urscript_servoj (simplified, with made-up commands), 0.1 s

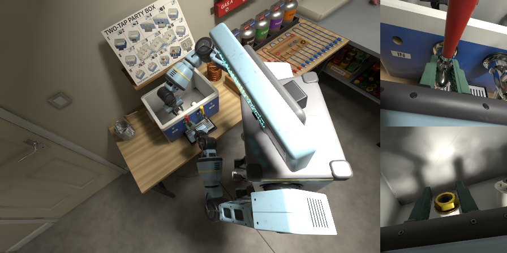R joints 110 47 -119 93 96 -76 -82, 465 -326 145, -13 -10 -99, -80 -57 16, 42. L joints 49 2 -77 101 -3 -48 -138, 387 -218 163, 56 -74 -37, -80 -59 -2, 23. Torso joints 502. Base. Camera 207 273 1079, 17 -46 -87, -99 -5 -16
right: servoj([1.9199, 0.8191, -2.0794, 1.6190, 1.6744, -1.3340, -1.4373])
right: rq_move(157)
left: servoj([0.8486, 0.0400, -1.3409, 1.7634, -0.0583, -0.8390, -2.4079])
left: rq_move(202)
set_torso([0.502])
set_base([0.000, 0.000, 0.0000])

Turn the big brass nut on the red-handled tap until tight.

right: servoj([1.9322, 1.0315, -2.0705, 1.8303, 1.5120, -1.0207, -1.3854])
left: servoj([0.8520, 0.0377, -1.3401, 1.7632, -0.0587, -0.8390, -2.4094])
left: rq_move(254)
set_torso([0.501])
